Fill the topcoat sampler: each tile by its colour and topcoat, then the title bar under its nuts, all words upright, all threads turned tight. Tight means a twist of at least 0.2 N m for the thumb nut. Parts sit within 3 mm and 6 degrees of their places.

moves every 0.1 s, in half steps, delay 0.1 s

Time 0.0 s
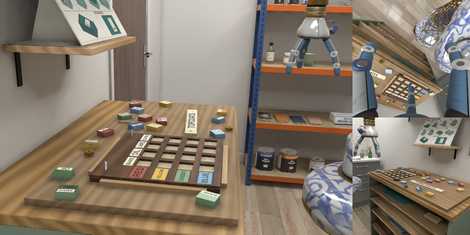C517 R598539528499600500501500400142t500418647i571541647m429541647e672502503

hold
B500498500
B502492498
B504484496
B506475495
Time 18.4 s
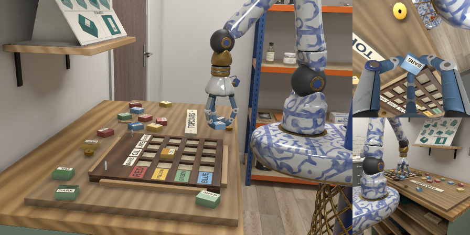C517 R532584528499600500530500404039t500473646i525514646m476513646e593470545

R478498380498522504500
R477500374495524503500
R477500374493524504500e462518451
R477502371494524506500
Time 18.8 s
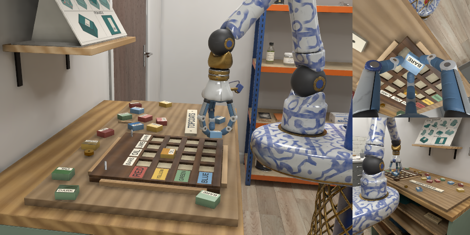C517 R527583502496600498513499401039t500473646i525513646m476513646e586472539

R477502371494524506500
R477500374493522504500
R477500381493522504500
R482500404493518504500
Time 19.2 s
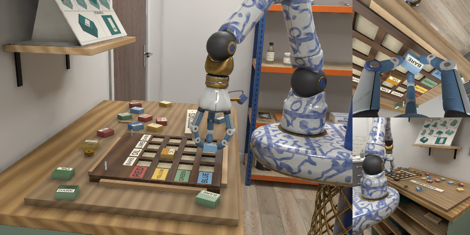C517 R522583475493600496496496400039t500473646i525513646m476513646e578477526

R488502431495512503500
R492506462497506502500
R495512484
R499516498498502501500
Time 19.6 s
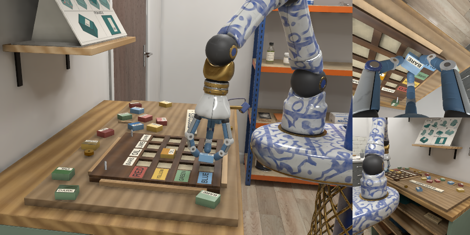C517 R520584462491599494488493401039t500473646i525513646m476513646e574482518

R501514502
R501510502
hold
hold
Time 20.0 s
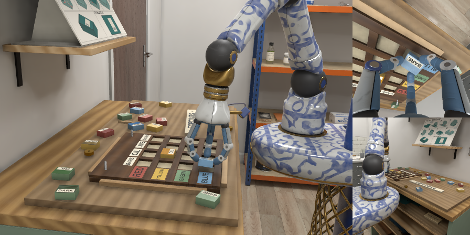C517 R520587462490599494487493401039t500473646i525513646m476513646e573483517

hold
R501502497522498500500
R501504497539496501500
R501506494532498501500
R502504499
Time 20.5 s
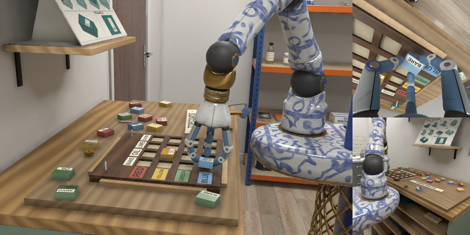C517 R520588462490599508489507401039t500473646i525513646m476513646e573486511

R503502505
R503502505
R501502502504498495500
R500502500505498489500
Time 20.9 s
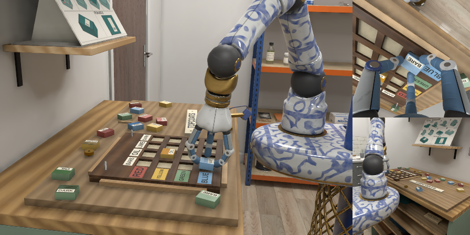C517 R521588462490599513489512401039t500473646i525513646m476513646e573488509

R496506498507500488500
R495506496507502488500
R496506498506500491500
R497504499
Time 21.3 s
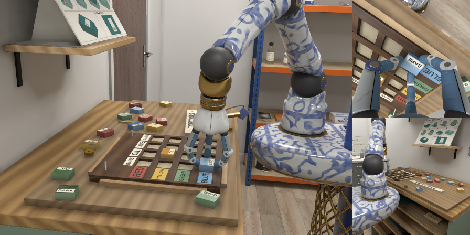C517 R520589462498598518490518402039t500473646i525514646m476512646e569492506

R500502500500500500500
hold
hold
hold
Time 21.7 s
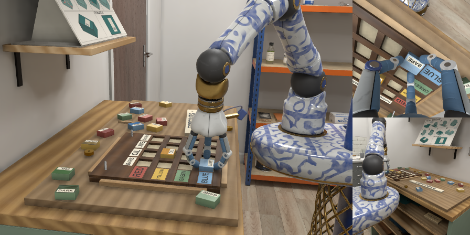C517 R520590462499598519491519402039t500473646i525514646m476512646e568493506

R502498499500504500500i497499500m502500500
R501498497501506502500t500498500i499500500m500501500
R501498497t500496500i501502500m498503500
R501496497i502502500m497503500
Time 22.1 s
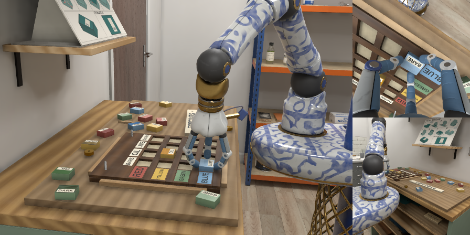C517 R520590461499598519488519403040t500472646i525513646m476513646e568493505

R500492500i502502500m497503500
R500488500
R501482502i500501500m499501500
R502480506498502501500t500496500i503502500m497502500
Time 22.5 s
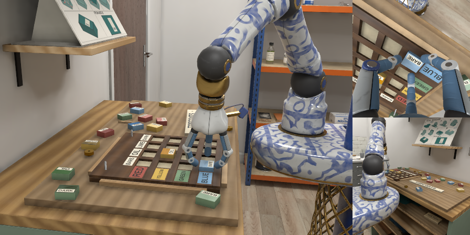C517 R520588461499598519488519403046t500469646i527515646m473516646e568493505

R503484527498504501500
R507490551497506499500
R512494583496510501500
R518498610495514503500
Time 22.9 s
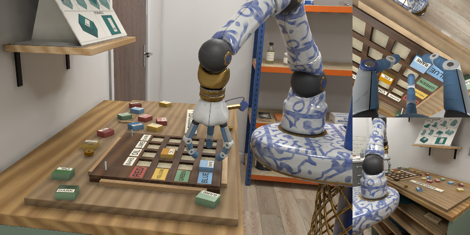C517 R521585469499598517484517403053t500466646i530517646m470517646e570488510

R521498625494514502500
R521498630496516501500
R520500631496516501500
R520500631496516501500
